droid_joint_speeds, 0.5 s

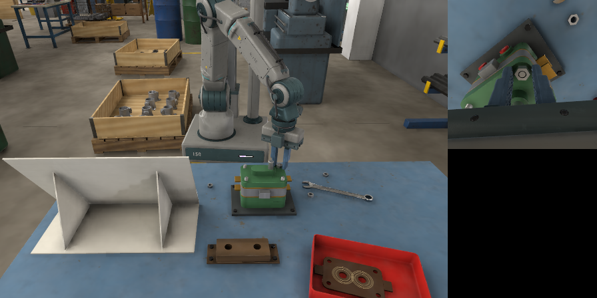R joints -2 21 37 112 -16 53 -107, 431 242 119, 0 0 -100, 44 90 0, 24. Torso joints 451. Base. Camera 1234 164 635, -86 -10 -51, -11 99 -1

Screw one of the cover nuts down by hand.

[0.10, 0.03, 0.13, 0.00, -0.07, 0.01, -0.58, 1.00, 0.000, 0.000, 0.000, 0.000]
